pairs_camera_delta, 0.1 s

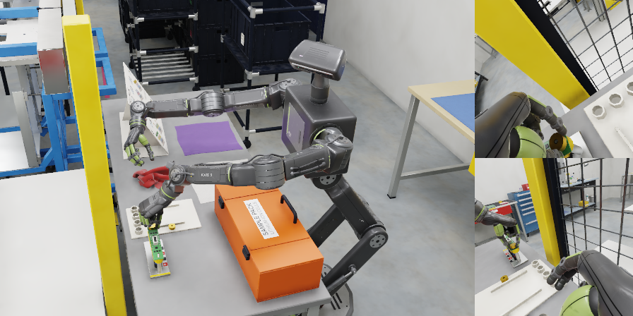R -346 7 1988, 52 85 -6, -61 32 -73, 40, tips 15 19 125, 24 74 125, 7 74 125, -10 40 66, -22 39 59. L -285 222 1754, -3 83 56, 96 -14 25, 5, tips 7 -31 126, 27 -57 126, 6 -44 70, -10 -41 63, -22 -41 56. Base. Camera 1257, 3 -83 -55

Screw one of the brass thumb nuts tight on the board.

R: position x=+0 y=+0 z=+0 rotation rx=+0.1 ry=+0.0 rz=+0.0 grip=+1 thumb thumb_x=+0 thumb_y=+0 thumb_z=+0 middle middle_x=+0 middle_y=+0 middle_z=+0 ring ring_x=+0 ring_y=+0 ring_z=+0 little little_x=+0 little_y=+0 little_z=-1 | L: position x=+0 y=+1 z=-1 rotation rx=-0.1 ry=+0.0 rz=+0.0 grip=-2 thumb thumb_x=-8 thumb_y=-1 thumb_z=-1 index index_x=+4 index_y=-1 index_z=+0 middle middle_x=+0 middle_y=+0 middle_z=+0 ring ring_x=+0 ring_y=+0 ring_z=+0 little little_x=+0 little_y=+0 little_z=+0 | base forward=+0 left=+0 turn_left=+0.0
